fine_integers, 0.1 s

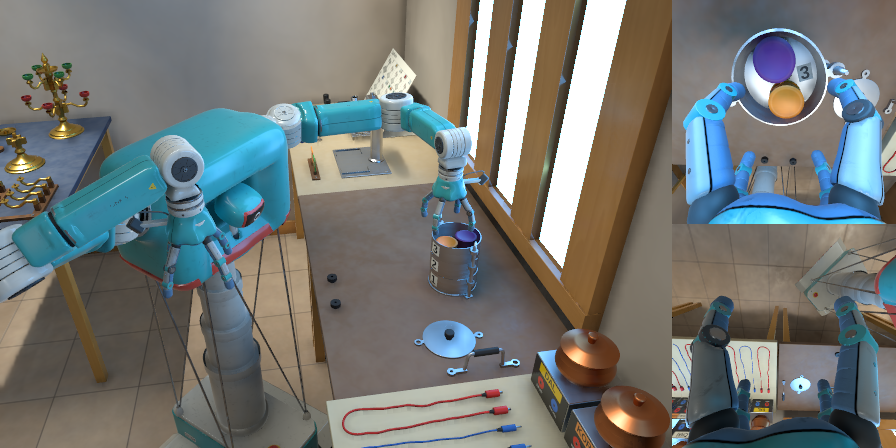R 315 -300 1162, 0 0 -100, 0 100 0, 126, tips 0 -73 123, 72 0 123, 0 72 123, -72 0 123. L 511 337 990, 1 0 -100, 100 -2 1, 113, tips 0 65 123, 60 0 123, 0 -62 123, -59 0 123. Base. Camera 978 -812 1761, -49 69 -54, 83 56 -3
31464,-30034,116223,-10,-31408,-69,12610,0,-7257,12321,7239,0,12327,0,7238,12328,-7239,0,12327,51135,33742,98988,22370,22024,143,11342,0,6506,12288,5974,0,12306,0,-6176,12298,-5905,0,12306,0,0,0

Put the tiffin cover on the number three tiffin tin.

31462,-30044,116171,-14,-31401,-63,12610,0,-7253,12323,7235,0,12329,0,7235,12329,-7235,0,12329,49039,30786,98448,25292,18582,126,9522,0,5705,12288,4774,0,12306,0,-4876,12298,-4705,0,12306,1,2,-5
